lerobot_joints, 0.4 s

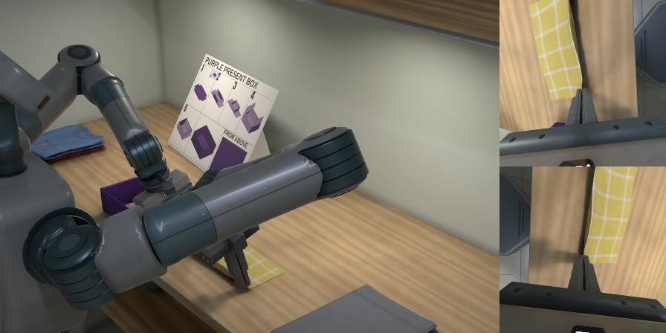R joints 113 28 -120 137 -110 64 21, 485 -96 820, 30 8 -95, 95 0 30, 2. L joints 107 36 -114 138 -110 70 15, 485 126 821, 30 -9 -95, -95 0 -30, 2. Torso joints 568. Base. Camera -379 -1306 1754, 54 73 -41, 80 -60 -3
{"right_j1.pos": 112.9, "right_j2.pos": 28.3, "right_j3.pos": -120.0, "right_j4.pos": 136.5, "right_j5.pos": -109.7, "right_j6.pos": 63.6, "right_j7.pos": 21.2, "right_grip.pos": 2, "left_j1.pos": 107.1, "left_j2.pos": 36.2, "left_j3.pos": -113.5, "left_j4.pos": 138.0, "left_j5.pos": -109.9, "left_j6.pos": 69.7, "left_j7.pos": 14.9, "left_grip.pos": 2, "t1.pos": 568.1, "forward.pos": 0.0, "left.pos": 0.0, "turn_left.pos": 0.0}

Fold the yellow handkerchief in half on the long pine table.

{"right_j1.pos": 113.0, "right_j2.pos": 28.6, "right_j3.pos": -119.8, "right_j4.pos": 135.8, "right_j5.pos": -107.3, "right_j6.pos": 62.6, "right_j7.pos": 19.4, "right_grip.pos": 13, "left_j1.pos": 107.2, "left_j2.pos": 36.3, "left_j3.pos": -113.4, "left_j4.pos": 137.3, "left_j5.pos": -107.7, "left_j6.pos": 69.2, "left_j7.pos": 13.6, "left_grip.pos": 13, "t1.pos": 568.1, "forward.pos": 0.1, "left.pos": 0.0, "turn_left.pos": 0.0}
